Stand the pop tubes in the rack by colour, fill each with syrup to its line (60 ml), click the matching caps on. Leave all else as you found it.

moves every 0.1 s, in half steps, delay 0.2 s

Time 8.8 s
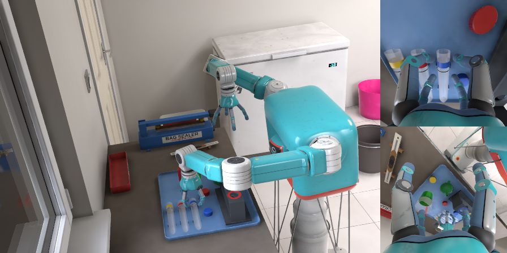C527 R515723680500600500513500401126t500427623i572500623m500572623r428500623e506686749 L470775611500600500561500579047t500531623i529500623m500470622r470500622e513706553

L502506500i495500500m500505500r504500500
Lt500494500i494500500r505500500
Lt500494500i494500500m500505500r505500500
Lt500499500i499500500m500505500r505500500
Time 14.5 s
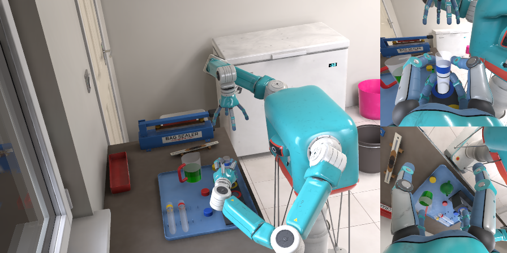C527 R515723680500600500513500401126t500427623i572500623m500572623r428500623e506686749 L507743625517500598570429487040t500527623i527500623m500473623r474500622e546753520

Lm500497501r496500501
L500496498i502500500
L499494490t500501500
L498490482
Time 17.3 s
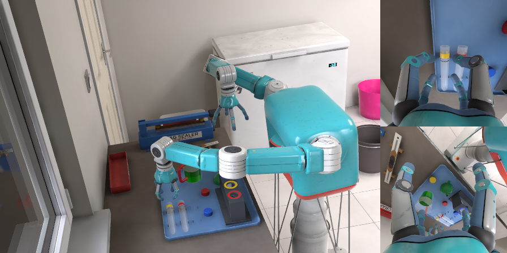C527 R514723680500600500513500401126t500427623i572500623m500572623r428500623e506686749 L446761609494600501561503580048t500531623i530500623m500469623r470500623e510704569

L502498501500500500500
L502498501
hold
hold
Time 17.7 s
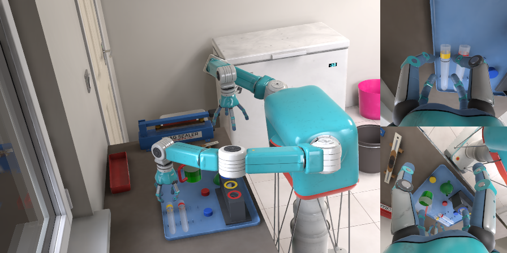C527 R515723679500600500513500401126t500427623i572500623m500572623r428500623e506686749 L446762608493600499560505580048t500531623i530500623m500469623r470500623e510704569

hold
L501510498
L502524493
L504536491500502500500
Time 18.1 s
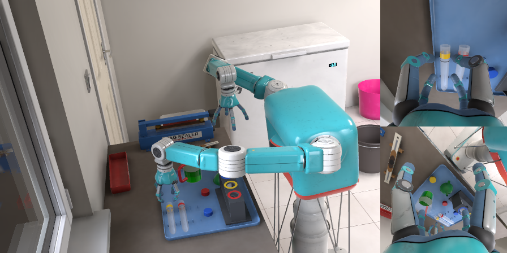C527 R515723680500600500513500401126t500427623i572500623m500572623r428500623e506686749 L446762609493600499560505580048t500531623i530500623m500469623r470500623e510704569

L502542491
L501540496
L501534498
L502524500
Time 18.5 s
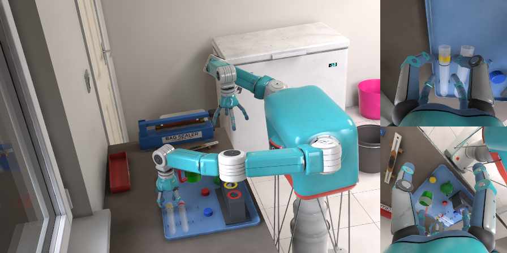C527 R515723680500600500513500401126t500427623i572500623m500572623r428500623e506686749 L446770607493600499561505579048t500531623i530500623m500469623r470500623e510708568

L502516501t500496500i495500500m500504500r504500500
L502508501t500495500m500505500r505500500
Lt500495500i495500500m500505500r505500500
Lt500495500i495500500m500505500r505500500
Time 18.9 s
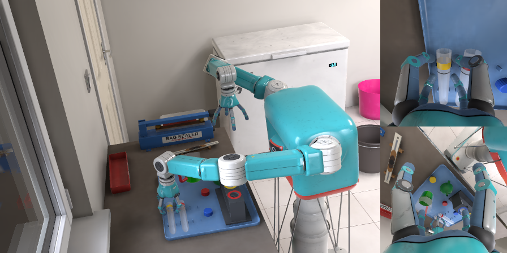C527 R514723680500600500513500401126t500427623i572500623m500572623r428500623e506686749 L446776607493600499561504579047t500530623i530500623m500470623r470500623e510712568

Lt500497499i495500499m500504499r504500499
Lt500493497i488500495m500512496r511500496
Lt500488494i481500491m500519491r518500492
Lt500489495i482500492m500517492r516500493
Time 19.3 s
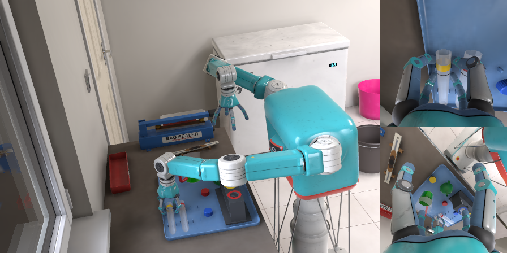C527 R515723680500600500513500401126t500427623i572500623m500572623r428500623e506686749 L446777607493600499561505579039t500526624i526500624m500473624r474500624e510712568

L502488500t500492497i487500495m500513495r512500495
L502476500
L506456499506502500500
L514438499516504500500m500512495
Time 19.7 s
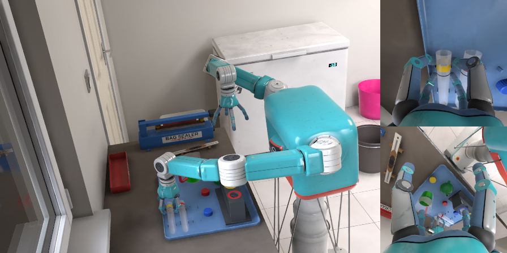C527 R514723680501600500513500401126t500427623i572500623m500572623r428500623e506686749 L446776607493600499561505579035t500524622i524500623m500475622r476500622e510711568

L523422494529506499500
L531414492536508497500i486500495m500513495r513500495
L537410491543508497500t500490496i484500493m500515493r515500494e526472413
L541412492547508497500t500489495i482500492m500517492r517500493e532482414
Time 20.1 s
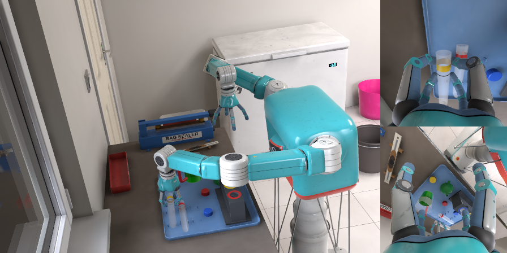C527 R514723680501600500513500401126t500427623i572500623m500572623r428500623e506686749 L449764606494599512563495577035t500524622i524500623m500475623r476500622e512706558

L549418490549508496500t500488495i481500491m500518492r517500492e534504415
L555428488549510498500i481500492e539518416
L562436484551510497500e545526416
L570442482551510497500e552532419
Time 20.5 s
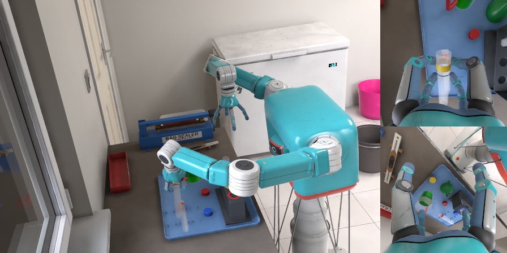C527 R515723680501600500513500401126t500427623i572500623m500572623r428500623e506686749 L458745605498590545567468567035t500524622i524500622m500476622r476500622e518702539

L572446484551510497500
L572446484551510497500
L572448484552512495500
L571448486552512495500
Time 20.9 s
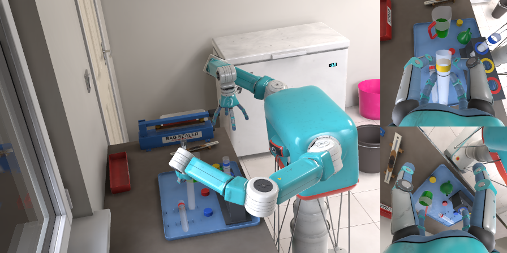C527 R514723679500600500513500401126t500427623i572500623m500572623r428500623e506686749 L472732602503566575570445545035t500524622i524500622m500476622r476500622e530709521

L569456489551510497500
L566468494547510498500
L559482497543510497500
L550494502538508497500
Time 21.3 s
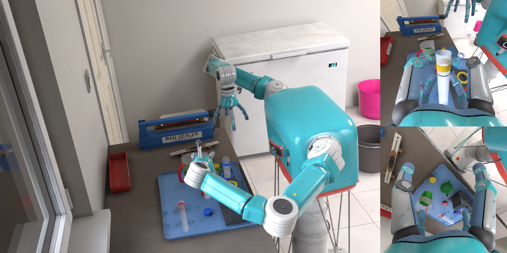C527 R515723680501600500513500401126t500427623i572500623m500572623r428500623e506686749 L490720599512528595571431511035t500524622i524500622m500476622r476500622e544723509

L538500505530506497500t500491496i484500493m501515494r514500494
L526500504520504499500t500493497i487500495m501512495r511500496e518530498
L513500503
L504500501502502500500
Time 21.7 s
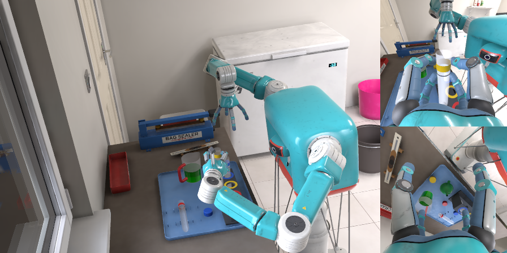C527 R515723679501600500513500401126t500427623i572500623m500572623r428500623e506686749 L499718599517502599570429490035t500524622i524500622m500476622r476500622e550733508

Lm501512496
hold
hold
L517500516
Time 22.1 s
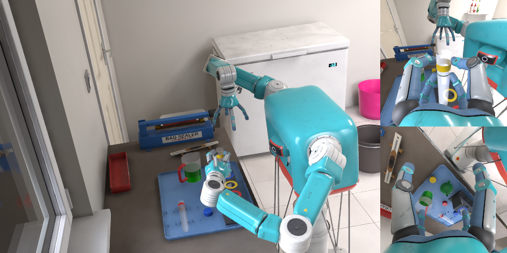C527 R515723680500600500513500401126t500427623i572500623m500572623r428500623e506686749 L500718600518500598569429487035t500524622i524500623m500475622r476500622e550734508

L529504534
L534506537
L531504533
L522504523
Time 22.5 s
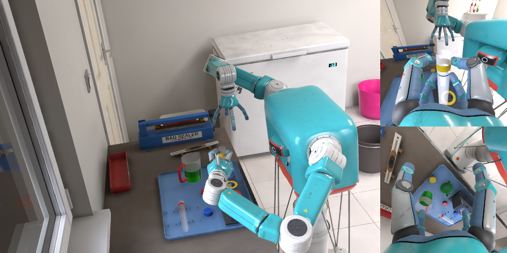C527 R515723680500600500513500401126t500427623i572500623m500572623r428500623e506686749 L503719603518500598569429487035t500524622i524500623m500475623r476500622e550734508

L514504515
L508508508
L505518503
L502530500
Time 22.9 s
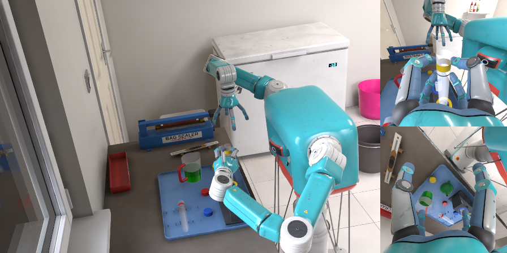C527 R515723680500600500513500401126t500427623i572500623m500572623r428500623e506686749 L508720609518500598569429487035t500524622i524500623m500475623r476500622e551736508

L502542500m501513495
L502554500
L500564500e512528505
L500564500t500491497i485500494m501515494r513500495
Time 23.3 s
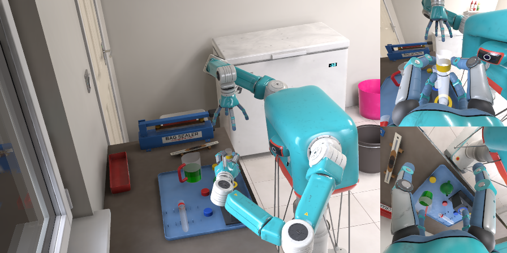C527 R515723680500600500513500401126t500427623i572500623m500572623r428500623e506686749 L509729609518500598569429487036t500524622i524500623m500475623r476500622e553742509

L502556501t500492498i487500495m501513495r511500496
L502540501m501513495
L502522500t500494498i490500496m501510496r509500497
L502508500t500498499i497500499m500503499r503500499
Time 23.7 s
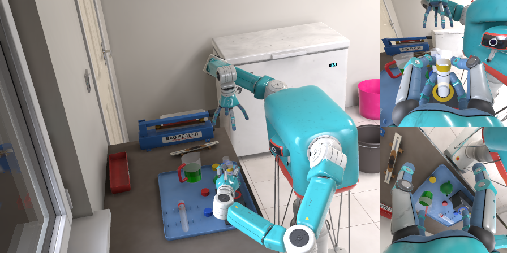C527 R515723680500600500513500401126t500427623i572500623m500572623r428500623e506686749 L508741609518500598570429487035t500524622i524500623m500475622r476500622e555746510

L502502501t500501499i501500500m500499500r499500500
Lt500502500i502500500m500498500r498500500
Lt500503500i502500500m500497500r497500500
Lt500504500i503500500m500496500r496500500
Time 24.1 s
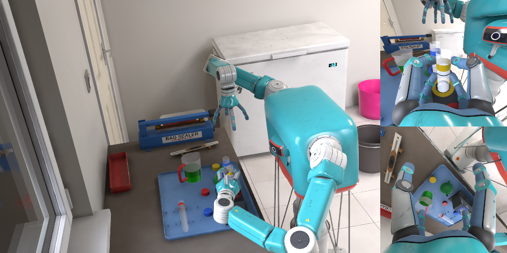C527 R515723680500600500513500401126t500427623i572500623m500572623r428500623e506686749 L508744609518500598570429487038t500526623i526500623m500474623r475500622e555748510

Lt500505500i505500500m500494500r494500500
hold
hold
hold
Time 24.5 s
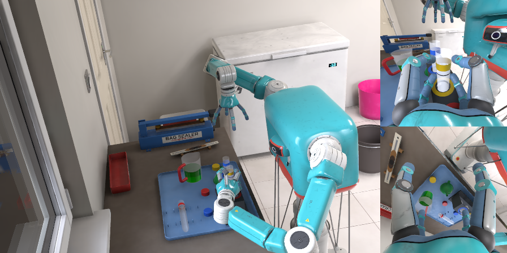C527 R515723680500600500513500401126t500427623i572500623m500572623r428500623e506686749 L508745609518500598570429487046t500530623i529500623m500470623r471500622e555748511

L499492490
L497488478
L489486466496498499500
L481482459490498501500
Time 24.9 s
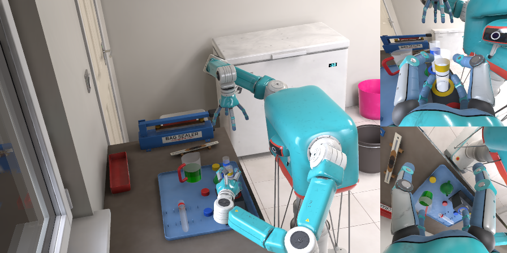C527 R515723680500600500513500401126t500427623i572500623m500572623r428500623e506686749 L508744608518500598570429487051t500532623i532500623m500467623r468500623e556748510

L470482464482498501500
L459484475473496501500
L450486484467494500500
L446488489463494501500e456432505
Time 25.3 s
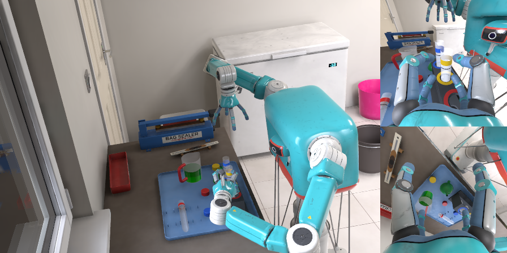C527 R515723679500600500513500401126t500427623i572500623m500572623r428500623e506686749 L504741600517508598570428494052t500532623i532500623m500467623r468500623e555741507

L444496500457494501500
L440502509453492502500
L438510518449490503500
L438516524445490502500
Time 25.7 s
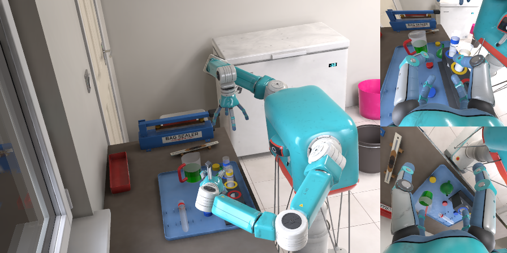C527 R515723679500600500513500401126t500427623i572500623m500572623r428500623e506686749 L492741598513535593570430517052t500532623i532500623m500467623r468500623e546727509

L437518526443490502500
L437518528443490502500
L437520528445490502500
L437520528445490502500
